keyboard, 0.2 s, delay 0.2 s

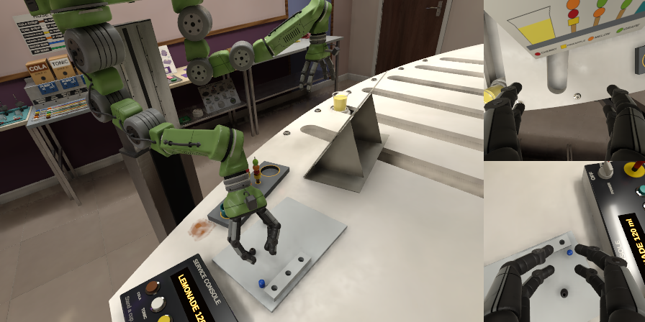R -29 501 418, 19 84 -50, -93 -1 -36, 32, tips 18 -24 146, 18 24 147, -18 24 146, -18 -25 146. L 258 354 1103, 0 100 0, -79 0 -62, 126, tips 18 74 147, 18 -74 147, -18 -74 147, -18 74 147. Base. Camera 595, -7 52 85, 99 14 0

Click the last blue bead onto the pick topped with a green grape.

R> a1 f10 s5
